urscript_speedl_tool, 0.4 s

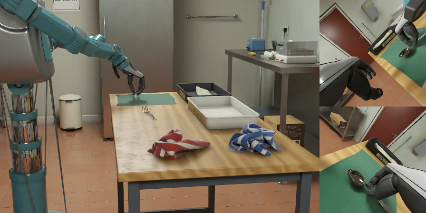R -120 401 2215, 0 100 0, 100 0 10, 2, tips 15 38 124, 21 54 126, 4 55 125. L -197 345 2420, 17 98 -1, -98 17 1, 40, tips 15 -19 125, 21 -74 125, 4 -74 125. Base. Camera 437, 0 21 98, 100 1 0

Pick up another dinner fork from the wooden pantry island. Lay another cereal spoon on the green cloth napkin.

speedl(in_tool([0.000, 0.002, 0.028, 0.00, 0.00, 0.00]), a=5) # right
rq_move(255) # right
set_thumb([0.000, 0.000, 0.000]) # right
set_index([0.000, 0.000, 0.000]) # right
set_middle([0.000, 0.000, 0.000]) # right
speedl(in_tool([-0.001, 0.001, -0.001, 0.00, -0.02, 0.01]), a=5) # left
rq_move(149) # left
set_thumb([0.000, 0.000, 0.000]) # left
set_index([0.000, 0.000, 0.000]) # left
set_middle([0.000, 0.000, 0.000]) # left
set_base([0.000, 0.000, 0.000])
